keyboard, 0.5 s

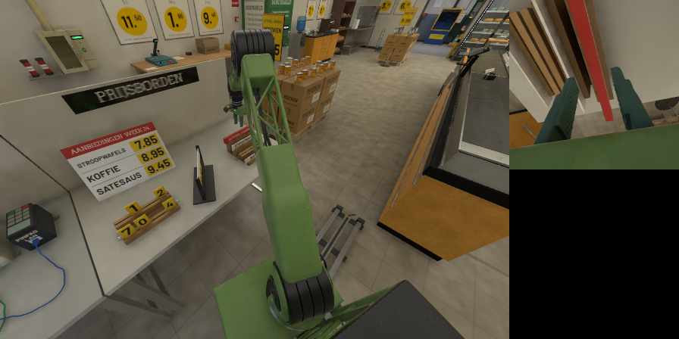R -106 583 1028, 0 100 0, -72 0 70, 44. Base. Camera 760, 0 70 72, 100 0 0

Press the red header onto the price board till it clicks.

> f53 q1 x6
